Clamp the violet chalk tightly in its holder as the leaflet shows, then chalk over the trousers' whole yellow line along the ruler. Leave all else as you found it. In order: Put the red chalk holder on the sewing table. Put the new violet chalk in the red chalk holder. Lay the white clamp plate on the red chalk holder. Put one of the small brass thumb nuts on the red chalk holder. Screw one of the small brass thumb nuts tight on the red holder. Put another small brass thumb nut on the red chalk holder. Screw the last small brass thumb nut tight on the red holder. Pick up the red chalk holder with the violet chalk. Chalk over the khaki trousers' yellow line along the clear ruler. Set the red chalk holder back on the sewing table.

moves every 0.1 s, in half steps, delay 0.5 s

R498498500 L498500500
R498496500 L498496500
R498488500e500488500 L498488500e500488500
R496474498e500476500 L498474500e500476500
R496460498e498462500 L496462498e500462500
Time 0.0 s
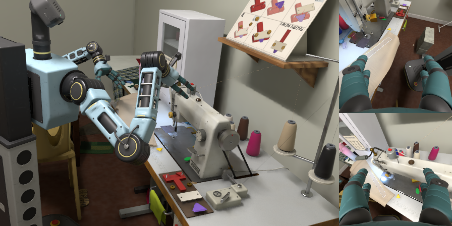C522 R515601569543557570573524436111t519434631i519566631m481566631r481434631e480631485 L438635644546564438422496437112t519566631i519434631m481434631r481566631e344631665

R496448498e502450500 L496450498e500452500
R498438500e506440500 L496438500e504446502
R498438500e506438500 L498436500e504444502
R498442500e504442500 L498442500e504446500
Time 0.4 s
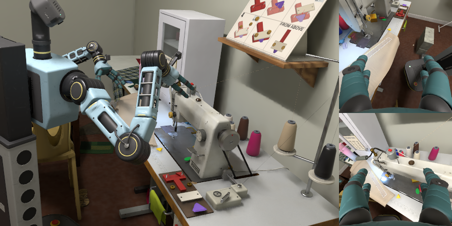C522 R515599569543557570573524436111t519434631i519566631m481566631r481434631e481629485 L439633644546564438422495437112t519566631i519434631m481434631r481566631e344630666

R496446500e500446500 L498446500e502448500
R496446500e500448500 L498448500e500448500
R496446500e500448500 L498446500e500448500
R498446500e500446500 L498446498e500446500
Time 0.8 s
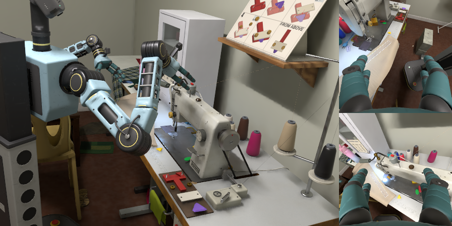C522 R515590569543557570573524436111t519434631i519566631m481566631r481434631e481619485 L438623644546564438422496437112t519566631i519434631m481434631r481566631e345621666

R498444500e500446500 L498444498e500446500
R498444498e500446500 L496444498e500446500
R496446498e500446500 L496446500e500448500
R496448498e500448500 L496448500e500448500
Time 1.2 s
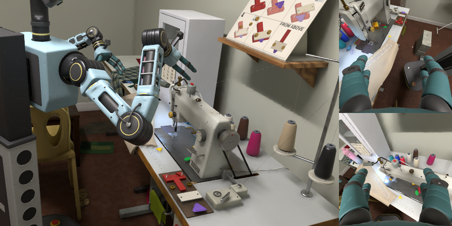C522 R515580569543557570573524436111t519434631i519566631m481566631r481434631e481610485 L438614644546564438422496437112t519566631i519434631m481434631r481566631e345611666

R496448500e500448500 L498450500e500450500
R498448500e500448500 L498448500e502448500
R498446500e500448500 L498448500e502448500
R498446500e500446500 L498446500e502448500
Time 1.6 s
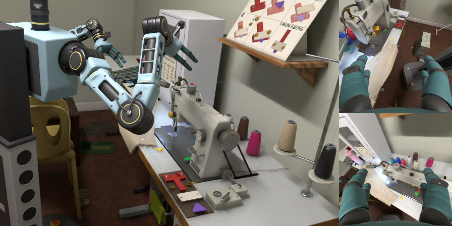C522 R515571569543557570573524436111t519434631i519566631m481566631r481434631e481601485 L438605644546564438422496437112t519566631i519434631m481434631r481566631e345602666

R496448500e498448500 L498448498e500448500
R496454500e494454498 L496454498e498450498
R496466498e492464499 L496466500e496460498
R496480498 L496480500e498476498
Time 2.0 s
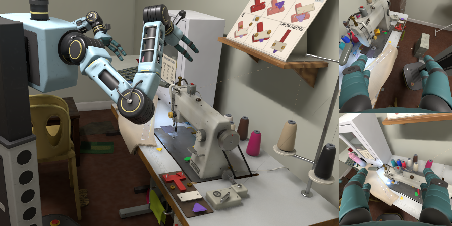C522 R515563569543557570573524436111t519434631i519566631m481566631r481434631e481594485 L438597644546564438422496437112t519566631i519434631m481434631r481566631e345595666

hold
R498496500
hold
hold
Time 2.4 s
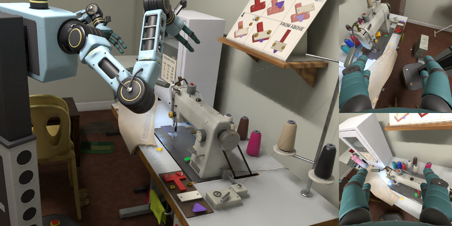C522 R515554569543557570573524436111t519434631i519566631m481566631r481434631e481584485 L438588644546564438422496437112t519566631i519434631m481434631r481566631e344584666

hold
hold
B496501493
B487505477
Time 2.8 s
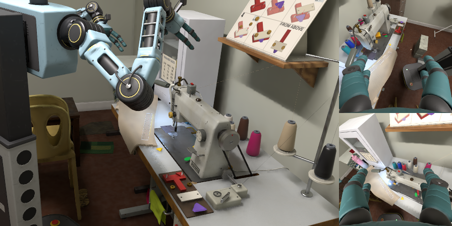C522 R515553569543557570573524436111t519434631i519566631m481566631r481434631e480583485 L438587644546564438422495437112t519566631i519434631m481434631r481566631e344583665

B478509460
B473511449
B472510449
B477508459
B487505476
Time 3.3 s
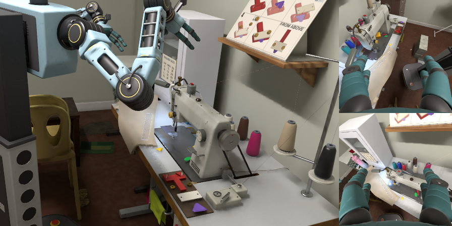C522 R515553568543557570573524436111t519434631i519566631m481566631r481434631e479583484 L439587644545564438422495438112t519566631i519434631m481434631r481566631e345583665

hold
hold
hold
hold
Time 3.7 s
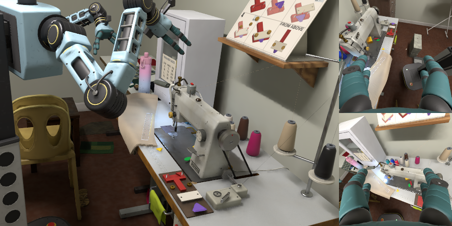C522 R502553540554556563562524425111t519434631i519566631m481566631r481434631e454583462 L439586626536564432413496451112t519566631i519434631m481434631r481566631e351583663

hold
hold
hold
hold
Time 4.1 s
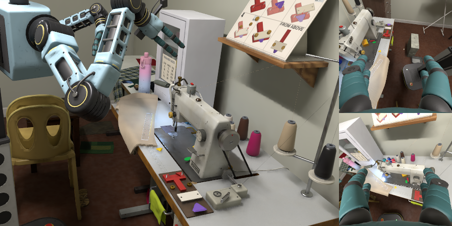C522 R501553537555557561560524424111t519434631i519566631m481566631r481434631e452583460 L440587625534564431412495453112t519566631i519434631m481434631r481566631e352583663

hold
R496500504500498500500
R489502513502492502500
R484506531506484506500
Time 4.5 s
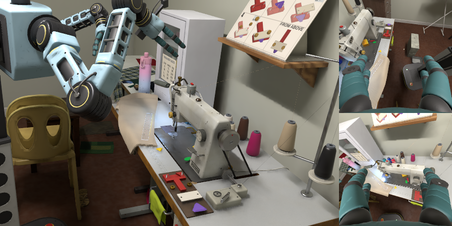C522 R501553536555557561560524424111t519434631i519566631m481566631r481434631e452583461 L440587624534564431412496453112t519566631i519434631m481434631r481566631e352583663

R478510551509474511500
R471514570513464517500
R462518585518456521500e519498513
R451518595524450528500e521500516
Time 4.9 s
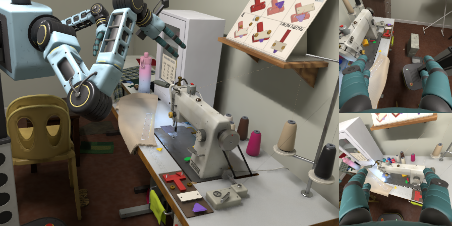C522 R501553537555557562560524424111t519434631i519566631m481566631r481434631e452583461 L441587625534564431412495453112t519566631i519434631m481434631r481566631e352583663

R440516602530446532500e521502518
R436510604535446541500
R436506604541450549500
R445504600544456557500e527494520
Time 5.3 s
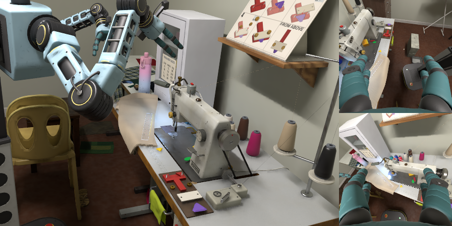C522 R498556547539557572570533436111t519434631i519566631m481566631r481434631e454582462 L441587624534564431412496453112t519566631i519434631m481434631r481566631e352583663

R461504595545468565500e525494520
R483510589543482571500e525492520
R514524581538498579500e523492520
R547548574530516582500e521490516
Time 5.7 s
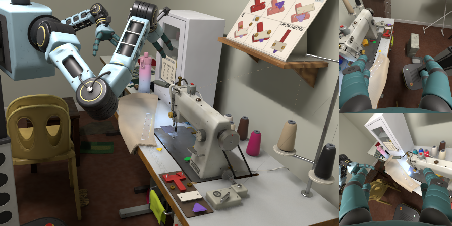C522 R487558565503547588576556467111t519434631i519566631m481566631r481434631e458581465 L441587624534564431412496453112t519566631i519434631m481434631r481566631e352583663

R575586568518536586500e519486513
R588636561502556584500e513490509
R587694542482572581500e510492507
R573738517464582576500e507500509
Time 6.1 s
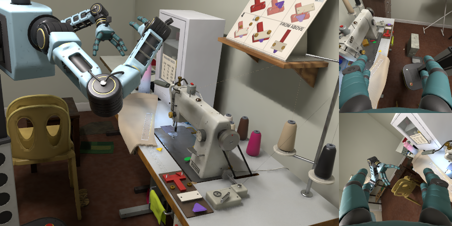C522 R481559582473518595551586498111t519434631i519566631m481566631r481434631e463579468 L441587625534564431412496453112t519566631i519434631m481434631r481566631e352583663

R559726510457582567500e514510523
R537694519452574557500e525520548
R510670527444560548500e537518569
R478660524433544541500e544510579
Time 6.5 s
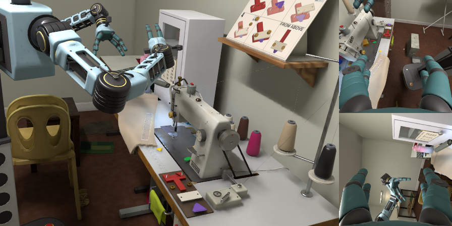C522 R492571593485498599509600503111t519434631i519566631m481566631r481434631e465578470 L441587625534564431412496453112t519566631i519434631m481434631r481566631e352583663

R453654511423530537500e548498586
R435642487414516530500e548484586
R429626461408506523500e544474583
R433606435406498519500e539468577
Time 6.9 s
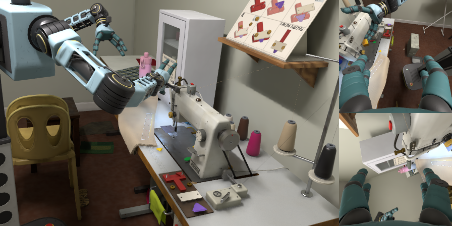C522 R505608597528520594465593491111t519434631i519566631m481566631r481434631e467580474 L440587624534564431412496453112t519566631i519434631m481434631r481566631e352583663

R442582416407494515500e535462571
R455558402411492510500e529460564
R469536399417490506500e526456558
R481518402427492505500e520456550
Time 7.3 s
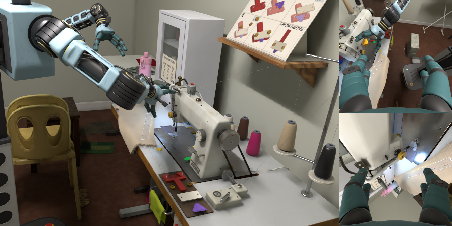C522 R498639598536567565440570461111t519434631i519566631m481566631r481434631e476580490 L441587625534564431412496453112t519566631i519434631m481434631r481566631e352583663

R490504411438494503500e515462541
R495496425448496502500e511468537
R498494444460496501500e508476529
R499494464474498502500
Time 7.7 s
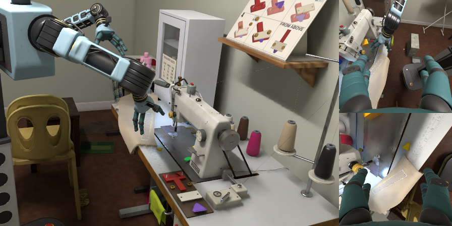C522 R489654583528593522437535431111t519434631i519566631m481566631r481434631e481573501 L440587625534564431412496453112t519566631i519434631m481434631r481566631e352583663

hold
hold
R498498498498500500500
hold
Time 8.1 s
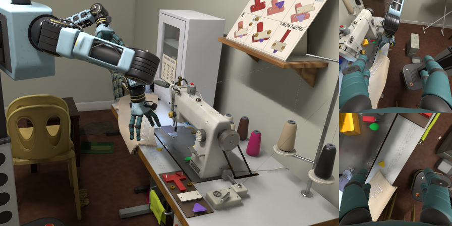C522 R487655567527596489440507420111t519434631i519566631m481566631r481434631e484567506 L440587625534564431412496453112t519566631i519434631m481434631r481566631e352583663

hold
hold
hold
hold
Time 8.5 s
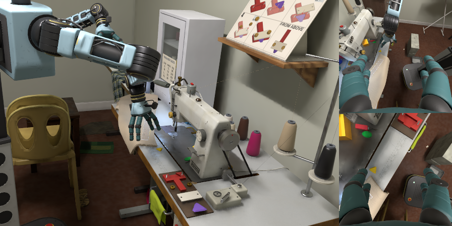C522 R487654564526595481440500420111t519434631i519566631m481566631r481434631e484566507 L440587625534564431412496453112t519566631i519434631m481434631r481566631e352583663

R496498498
hold
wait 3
L500502500500498500500
L504514500496492500500
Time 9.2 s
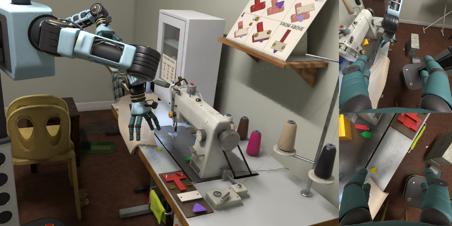C522 R487654564526595480440500420111t519434631i519566631m481566631r481434631e484566507 L440587625534564431412496453112t519566631i519434631m481434631r481566631e352583663

L512532503492484497500
L519556509486474497500e469526492
L525580516482462495500e453532489
L526604522480452495500e439538484
L520628530480442493500e426540477
L505648536482436493500e412540470
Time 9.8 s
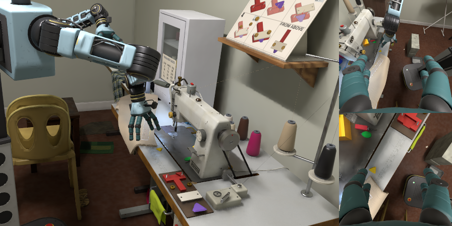C522 R487654564526595480440500420111t519434631i519566631m481566631r481434631e484566507 L441588625535564431413495452112t519566631i519434631m481434631r481566631e352584663

L485664541486430493500e400534465
L457674543490426493500e392524462
L427676541495426492500e387512460
L393668534501428490500e387498458
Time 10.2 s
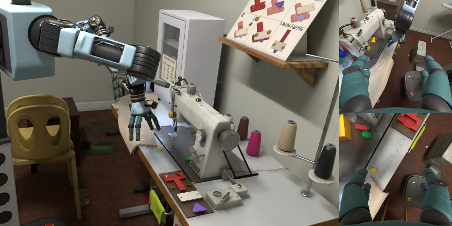C522 R487654564526595480440500420111t519434631i519566631m481566631r481434631e484567507 L446602628552555435426491433112t519566631i519434631m481434631r481566631e341591660

L364652524507432490500e389484458
L341626512511436491500
L324596497513444489500
L316566489515452487500
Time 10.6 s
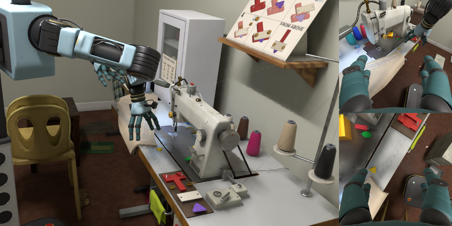C522 R487654564526595480440500420111t519434631i519566631m481566631r481434631e484566507 L444631636577547457459486410112t519566631i519434631m481434631r481566631e323596654

L317536479515458487500
L328510469513464485500
L342488466511470485500
L362474466509476485500
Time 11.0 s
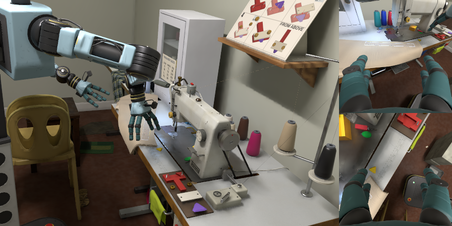C522 R487654564526595480440500420111t519434631i519566631m481566631r481434631e484566507 L422655641590543492496490401112t519566631i519434631m481434631r481566631e305592647

L384466471509480487500
L410466475507484488500
L435472481
L461482487502494494500
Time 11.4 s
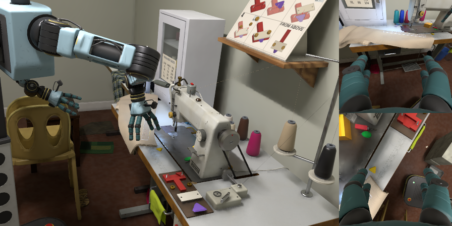C522 R487654564526595480440500420111t519434631i519566631m481566631r481434631e484566508 L391661638592535518520497402112t519566631i519434631m481434631r481566631e294582644

L480490493
L492496497
hold
hold
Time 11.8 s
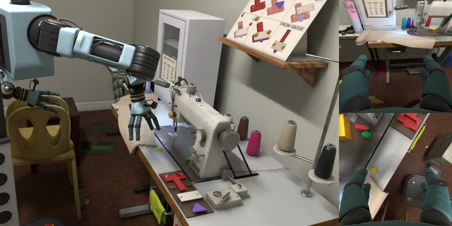C522 R487654564526595480440500420111t519434631i519566631m481566631r481434631e484566508 L372656634591528529531500405112t519566631i519434631m481434631r481566631e291576644

hold
hold
hold
L498498496
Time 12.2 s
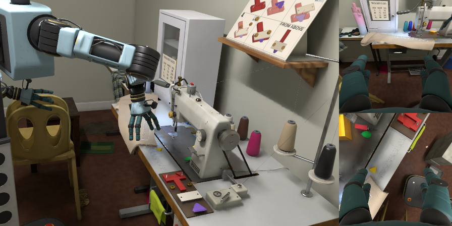C522 R487654564526595480440500420111t519434631i519566631m481566631r481434631e484566508 L368654633591526531532500405112t519566631i519434631m481434631r481566631e290575644

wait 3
R498514498t500507500i500493500m500493500r500507500 L500512498t500493500i500507500m500507500r500493500
R498526498t500512500i500488500m500488500r500512500 L500524498t500488500i500512500m500512500r500488500
R498526498t500512500i500488500m500488500 L500524498t500488500i500512500m500512500r500488500
Rt500511500i500489500m500489500r500511500 Lt500489500i500511500m500511500r500489500
Rt500511500i500489500m500489500r500511500 Lt500489500i500511500m500511500r500489500
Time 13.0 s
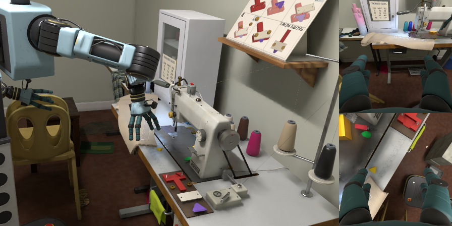C522 R487654564526595480440500420111t519434631i519566631m481566631r481434631e484566508 L368654632591526531532500405112t519566631i519434631m481434631r481566631e290575644

Rt500511500i500489500m500489500r500511500 Lt500489500i500511500m500511500r500489500
Rt500511500i500489500m500489500r500511500 Lt500489500i500511500m500511500r500489500
Rt500511500i500489500m500489500r500511500 Lt500489500i500511500m500511500r500489500
Rt500511500i500489500m500489500r500511500 Lt500489500i500511500m500511500r500489500
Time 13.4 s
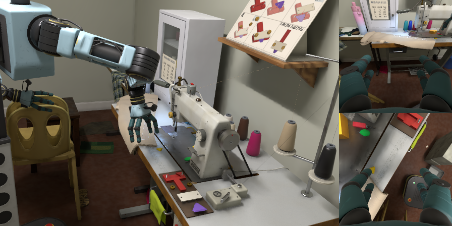C522 R487657564526595480440500420092t519446631i519555631m481555631r481445631e483568509 L368658632591526531532500405093t519554631i519445631m481445631r481555631e290578642

Rt500512500i500489500m500489500r500511500 Lt500488500i500511500m500511500r500489500
Rt500512500i500489500m500489500r500511500 Lt500493500i500512500m500512500r500488500
Rt500506500i500489500m500489500r500511500 Lt500494500i500505500m500505500r500495500 B501500498
Rt500504499i500494499m500494499r500506499 Li500506500m500506500r500494500 B506500491
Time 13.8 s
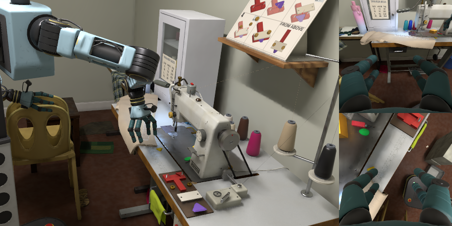C522 R487658564526595480440500420067t519459631i519543632m481543632r481457632e483568509 L368658632591526531532500405068t519541631i519457631m481457631r481543631e290578642

Rt500502499i500498499m500498499r500502499 Lt500495499i500506499m500506499r500494499 B513499478
Rt500506498i500494498m500494498r500506498 Lt500499500i500502500m500502500r500498500 B521499464
Rt500501500i500498500m500498500r500502500 Li500501500m500501500r500499500 B528498451
Rt500504500i500492499m500492499r500508499 Lt500501500 B534497441
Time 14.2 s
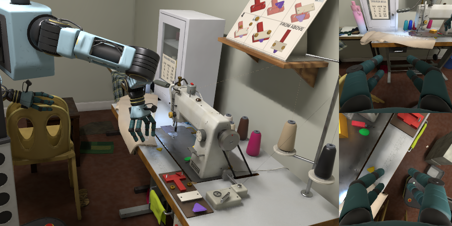C522 R487658564526595480440500420044t519472632i519532632m481532632r481468632e483568509 L368658632591526531532500405045t519529631i519468632m481468632r481532632e290578642

R504502500t500498501i500500501m500500501r500500501 B539496434
B541496430
B542496428
Ri500502500m500502500 B541496429
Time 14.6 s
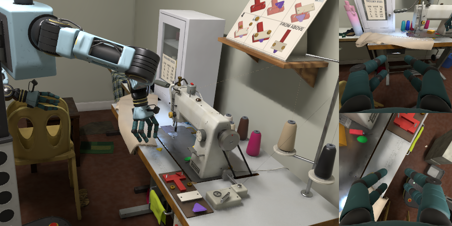C522 R491657559525594479436500424033t519477630i519526631m481526631r481474631e485568504 L377658635593526525526500404035t519525631i519474631m481474631r481526631e301578650

B539496433
B535497439
B529498448
B523498460
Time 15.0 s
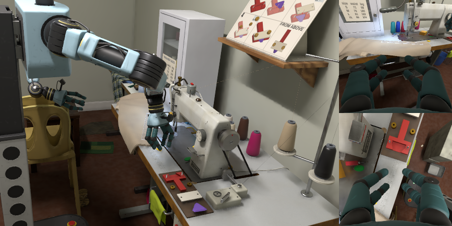C522 R508658541519595474420500440029t519477631i519523631m481523631r481477631e489568487 L414658640596526504504500400036t519526631i519474631m481474631r481526631e347578673

B515499474
B507500487
hold
hold
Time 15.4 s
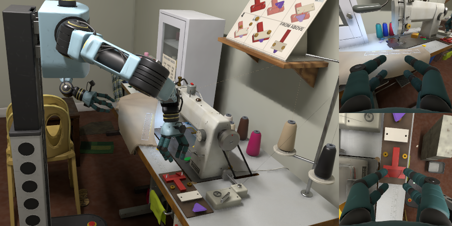C522 R518658521514595470410500457031t519476631i519524631m481524631r481476631e489568473 L446658637595526485484500401036t519526631i519474631m481474631r481526631e384578683

hold
hold
hold
hold
